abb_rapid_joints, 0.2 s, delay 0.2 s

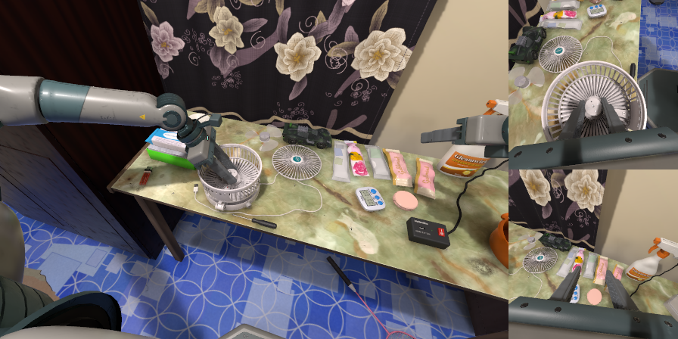R joints 53 48 -33 126 -128 92 38, 652 -266 258, 68 18 -71, 25 -97 0, 60. L joints 91 60 -110 116 -89 45 -19, 554 229 70, 17 -46 -87, -94 -33 -1, 38. Torso joints 611. Base. Head 17 48. Camera 125 23 615, 64 20 -74, 30 -95 0
T_ROB_R: MoveAbsJ [53.2,48.2,-33.4,126.2,-127.7,91.9,38.5], vmax, fine, tool0;
T_ROB_R: g_MoveTo 60.0;
T_ROB_L: MoveAbsJ [91.0,60.5,-109.7,116.1,-89.1,44.9,-18.5], vmax, fine, tool0;
T_ROB_L: g_MoveTo 38.2;
Set_torso [611.1];
Set_base [0.0,0.0,0.0];
Set_head [17.4,48.1];

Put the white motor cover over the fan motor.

T_ROB_R: MoveAbsJ [53.5,48.2,-33.3,126.2,-127.6,92.1,38.5], vmax, fine, tool0;
T_ROB_L: MoveAbsJ [91.1,60.1,-109.7,116.2,-89.7,45.8,-17.1], vmax, fine, tool0;
T_ROB_L: g_MoveTo 27.0;
Set_torso [610.0];
Set_base [0.1,-0.1,0.0];
